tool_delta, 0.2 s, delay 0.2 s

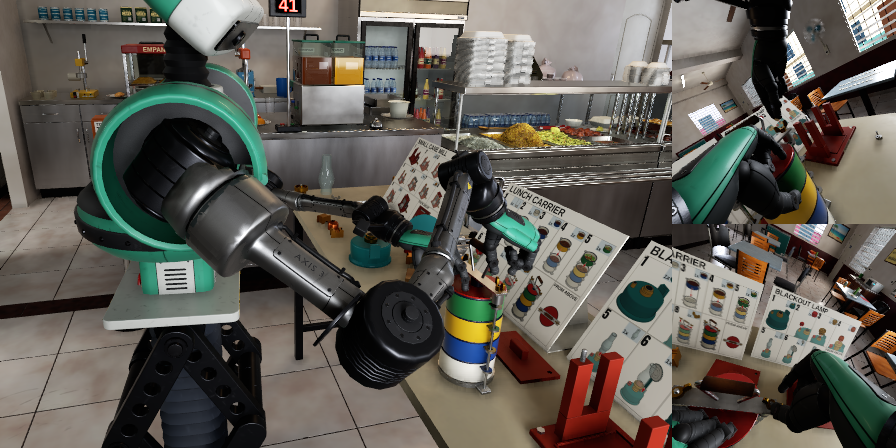R 306 378 805, 0 98 22, 100 0 -1, 6, tips 15 31 125, 16 61 126, 6 43 72, -10 41 64, -22 40 58. L 227 451 861, 38 84 -39, -79 51 34, 29, tips 15 -16 125, 16 -77 125, 6 -43 74, -10 -41 66, -22 -39 59. Base. Camera 646, 1 35 94, 100 -2 0

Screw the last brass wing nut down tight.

R497500502501491410499t500501500i500501500m500500502r500499502l500500500 L497507509496500499485t500500500i500516498m500500500r500500500l500500499 B500500500
